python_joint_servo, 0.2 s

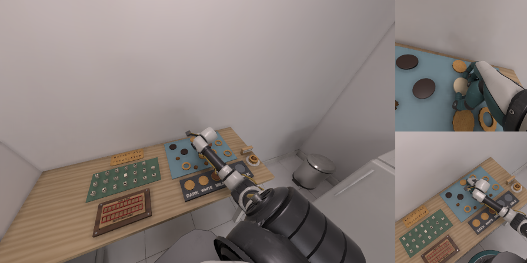R joints 14 29 88 14 -65 45, 524 -443 24, 15 19 -97, 77 -64 -1, 27, tips 16 18 107, 17 76 108, 6 44 65, -10 41 58, -21 40 53. Torso joints 399. Base. Camera 62 -60 661, 58 -49 -65, -64 -77 1
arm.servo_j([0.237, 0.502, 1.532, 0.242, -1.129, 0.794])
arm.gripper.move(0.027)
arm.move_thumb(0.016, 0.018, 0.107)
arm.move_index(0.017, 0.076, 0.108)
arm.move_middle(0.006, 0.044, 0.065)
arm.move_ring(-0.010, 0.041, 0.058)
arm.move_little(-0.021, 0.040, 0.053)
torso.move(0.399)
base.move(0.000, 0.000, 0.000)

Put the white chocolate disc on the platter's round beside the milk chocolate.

arm.servo_j([0.214, 0.513, 1.580, 0.245, -1.154, 0.813])
arm.gripper.move(0.012)
arm.move_thumb(0.017, 0.022, 0.106)
arm.move_index(0.017, 0.071, 0.107)
arm.move_middle(0.006, 0.044, 0.064)
arm.move_little(-0.021, 0.041, 0.052)
